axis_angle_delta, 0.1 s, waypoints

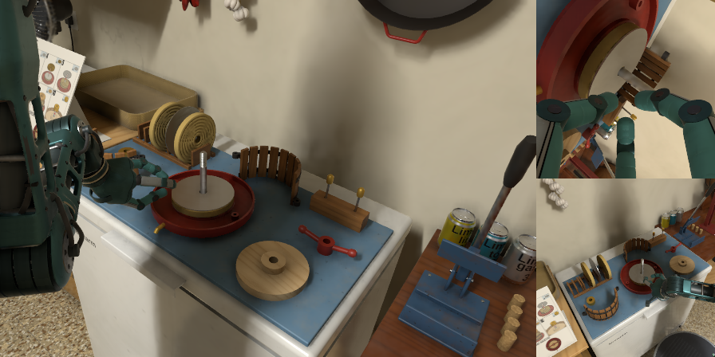R 389 45 113, 82 -36 -44, 40 -19 90, 20, tips 0 -17 151, 17 10 153, -17 10 152. Base. Camera -188 -418 611, 78 30 -54, 41 -91 8

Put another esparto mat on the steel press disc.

position: -0.2 0.9 2.0; rotation: -0.76 -0.63 0.14 2.0; gripper: 3.8; thumb: 0.0 -1.2 0.1; index: 0.9 0.6 0.0; middle: -0.9 0.6 0.1
base: 0.0 0.0 0.0
